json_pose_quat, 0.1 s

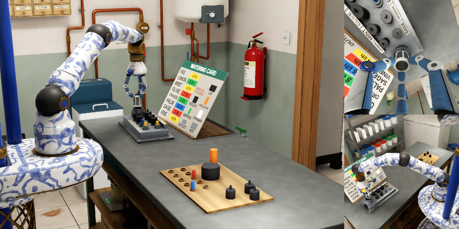R 507 396 147, -1 0 -100, -37 93 0, 32, tips 0 -24 146, 22 12 146, -20 11 146. Base. Camera -233 -1672 620, 39 89 -25, 91 -41 -2
{"arm": {"position": [0.507, 0.396, 0.147], "rotation": [0.005, 0.190, -0.982, 0.001], "gripper": 0.032, "thumb": [0.000, -0.024, 0.146], "index": [0.022, 0.012, 0.146], "middle": [-0.020, 0.011, 0.146]}, "base": [0.000, 0.000, 0.000]}

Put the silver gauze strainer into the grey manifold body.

{"arm": {"position": [0.508, 0.405, 0.140], "rotation": [0.002, 0.190, -0.982, -0.001], "gripper": 0.017, "thumb": [0.000, -0.016, 0.143], "index": [0.013, 0.007, 0.142], "middle": [-0.009, 0.006, 0.142]}}
